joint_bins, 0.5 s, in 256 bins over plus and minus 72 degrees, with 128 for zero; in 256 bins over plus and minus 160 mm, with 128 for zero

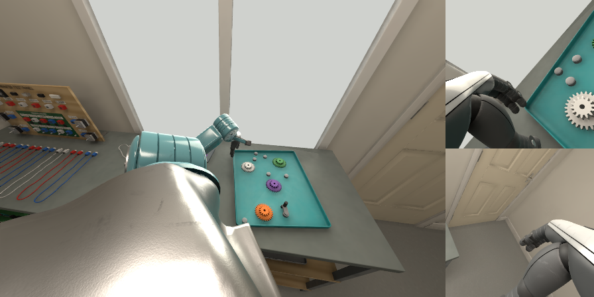R joints 120 26 -61 98 80 -114 66, 459 -111 506, 0 0 -100, 100 0 0, 96, tips 15 -12 123, 21 106 124, 4 106 125. L joints -16 34 40 124 21 -90 39, 313 559 99, 0 0 -100, -59 -81 0, 48, tips 15 -15 124, 24 -79 125, 6 -79 126. Torso joints 314. Base. Head 71 42. Camera 93 79 577, 24 71 -66, 95 -32 0

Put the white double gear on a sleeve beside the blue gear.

128 128 128 128 128 128 128 255 128 128 128 128 128 128 128 128 128 144 124 97 116 107 133 141 129 128 128 128 128 128 128 128 128 128 128 128 128 128 128 128
